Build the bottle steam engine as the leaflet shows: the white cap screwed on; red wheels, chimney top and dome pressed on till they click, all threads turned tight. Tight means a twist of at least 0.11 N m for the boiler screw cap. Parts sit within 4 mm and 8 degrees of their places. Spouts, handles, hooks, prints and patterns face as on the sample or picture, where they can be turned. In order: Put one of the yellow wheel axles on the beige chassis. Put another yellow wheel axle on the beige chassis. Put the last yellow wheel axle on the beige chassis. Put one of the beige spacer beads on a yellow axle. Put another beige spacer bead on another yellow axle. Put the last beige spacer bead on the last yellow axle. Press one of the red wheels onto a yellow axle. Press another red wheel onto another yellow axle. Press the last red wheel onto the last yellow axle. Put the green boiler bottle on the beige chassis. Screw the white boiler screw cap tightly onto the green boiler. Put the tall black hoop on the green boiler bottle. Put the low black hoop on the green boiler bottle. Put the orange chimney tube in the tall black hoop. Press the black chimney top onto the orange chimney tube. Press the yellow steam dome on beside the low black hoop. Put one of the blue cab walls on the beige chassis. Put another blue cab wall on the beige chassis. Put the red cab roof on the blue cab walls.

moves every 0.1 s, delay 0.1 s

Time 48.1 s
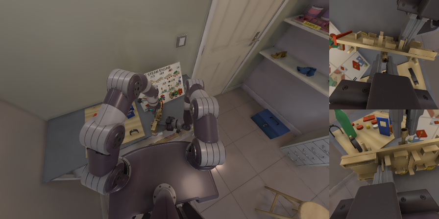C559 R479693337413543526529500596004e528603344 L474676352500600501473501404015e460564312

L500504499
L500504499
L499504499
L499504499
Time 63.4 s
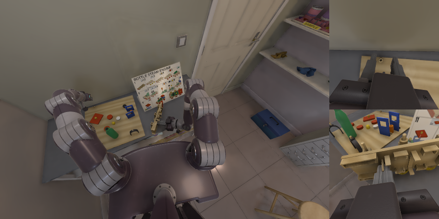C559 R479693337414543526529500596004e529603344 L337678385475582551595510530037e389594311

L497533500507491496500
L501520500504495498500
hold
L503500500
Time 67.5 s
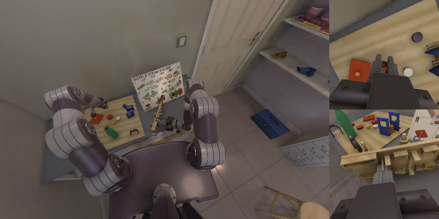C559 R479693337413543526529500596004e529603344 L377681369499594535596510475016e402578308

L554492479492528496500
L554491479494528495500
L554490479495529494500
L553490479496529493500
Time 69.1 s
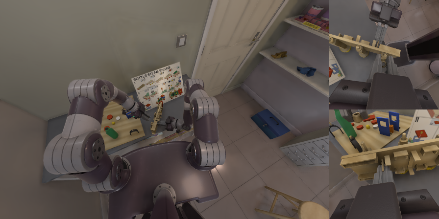C558 R479693337413543526529500596004e529603345 L467667334557581486480498402016e435563303

L510508495
hold
L500499499500501500500
hold
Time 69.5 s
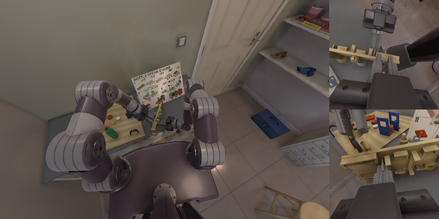C559 R479693337413543526529500596004e529603344 L471670332560579484474500403016e437567304

hold
hold
L500500499
L499501499
L499501499
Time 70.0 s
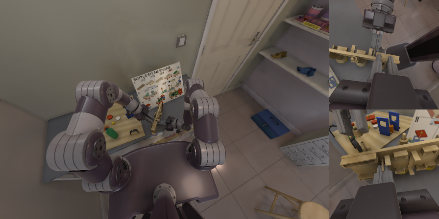C559 R479693337413543526529500596004e529603344 L471670333559579484473500404016e437567305

hold
hold
hold
L500501499501500500500
L500503498
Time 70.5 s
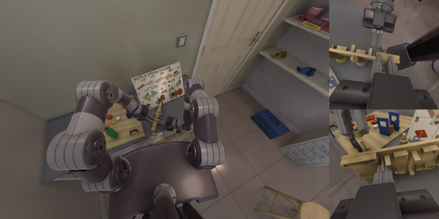C559 R479693337413543526529500596004e529603345 L471670333559579484473500404016e437567305

L501504498
L501505498501500500500
L500505498
L500504499
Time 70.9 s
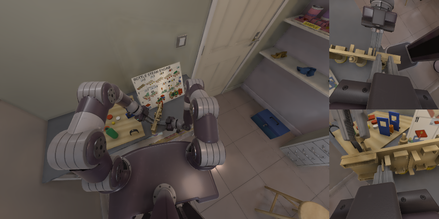C559 R479693337413543526529500596004e529603344 L471672332559579485473501404016e437568305

L500504499
L500504499
L500504499
L500504499
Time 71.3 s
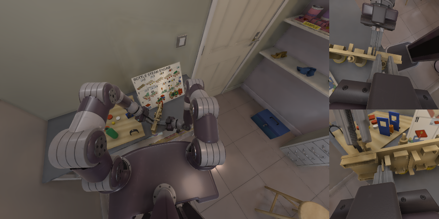C559 R479693337413543526529500596004e529603344 L471675332559579485473501404016e437570306

L500504499
L500504499
L500504499
L500504499
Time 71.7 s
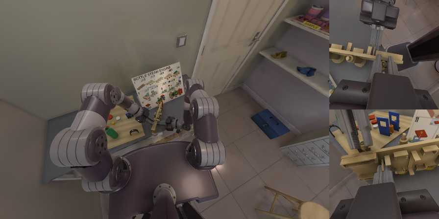C559 R479693337413543526529500596004e529603344 L471677332559579485473502404016e437572307

L500505498
L500505498
hold
hold
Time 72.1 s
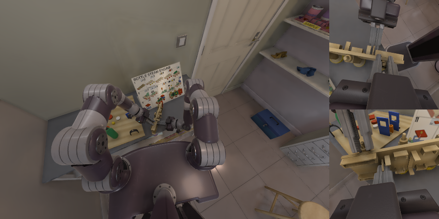C559 R479693337414543526529500596004e529603345 L471679332559579485473501404016e437573308

L500500500500500500514
hold
L500500499
hold
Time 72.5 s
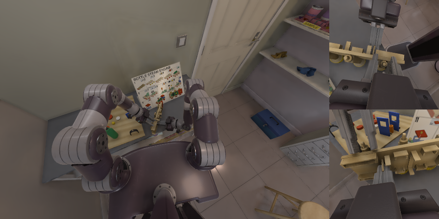C559 R479693337413543526529500596004e529603344 L471679332559579485473501404030e437574308

L500497499
L500485499
L499471499
L498465499500499501500
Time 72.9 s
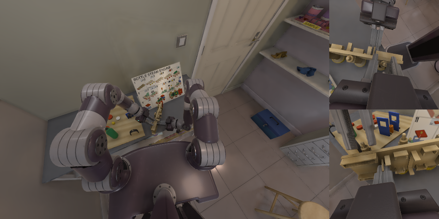C559 R479693337413543526529500596004e529603344 L471673332559579485474502404030e437569305

L495465499500498503533
L484464499499498505500
L471463499499498506500
L458473499499497507500
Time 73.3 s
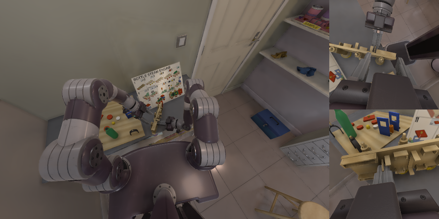C559 R479693337413543526529500596004e529603345 L464657332555583487477500403063e435556297

L449486498499496508500
L445496498499496508500
L444500498499496509500
L444501498499496510500
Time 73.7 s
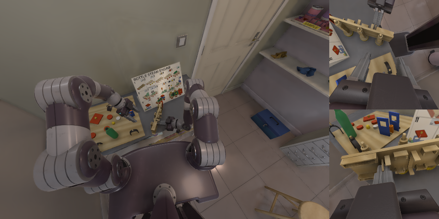C558 R479693337413543526529500596004e529603345 L444654332547588489483497401063e430553293

L444501498499496510500
L443501498500495510500
L443501498500495510500
L443501498500495510500
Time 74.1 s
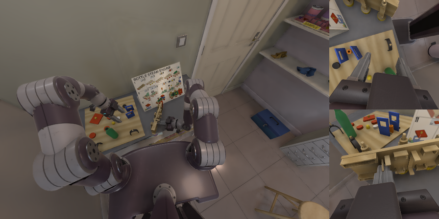C558 R479693337413543526529500596004e529603345 L417654332534594493492495400063e419553292

L444502498500495510500
L444504498501495510500
L445508498501495510500
L452521498501495510500
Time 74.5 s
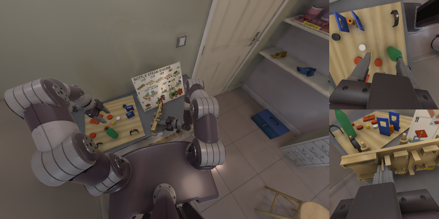C559 R479693337413543526529500596004e529603345 L395656332523597495500495400063e413555291

L462535499501495510500
L473545499501495509500
L482550499501495508500
L488552498502496508500
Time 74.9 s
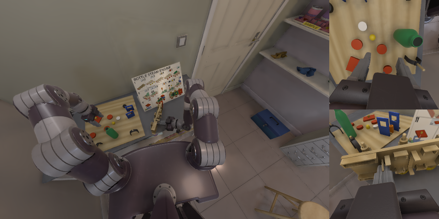C559 R479693337414543526529500596004e529603345 L380674332510599498509497400063e403567297

L493552499502496508500
L497544499502497507500
L500532499501498505500
L500517499
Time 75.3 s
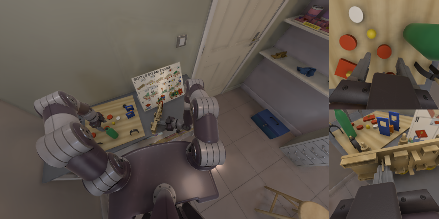C559 R479693337414543526529500596004e529603344 L377692332502600500513500401063e401577300

hold
L501500499
hold
hold
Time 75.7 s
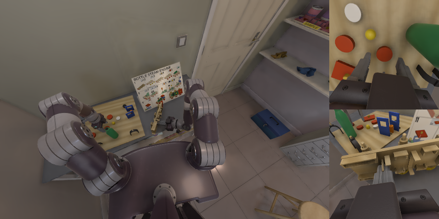C558 R479693337413543526529500596004e529603345 L377695332501600500514500401063e400580302

hold
hold
hold
L501498499
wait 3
L501508499
